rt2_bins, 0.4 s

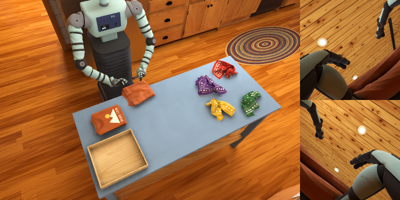R 521 -49 884, 96 28 -3, -1 12 99, 81, tips 12 -10 103, 18 89 104, 3 90 105. L 521 76 884, 96 -27 -2, 1 13 -99, 81, tips 13 10 103, 17 -89 104, 3 -90 105. Base. Camera 1446 -336 2098, -50 27 -82, 44 90 3

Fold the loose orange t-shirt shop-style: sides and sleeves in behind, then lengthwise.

0 134 125 128 141 135 128 0 128 128 128 128 128 128 128 128 128 133 130 129 116 136 129 0 128 128 128 128 128 128 128 128 128 128 128 128
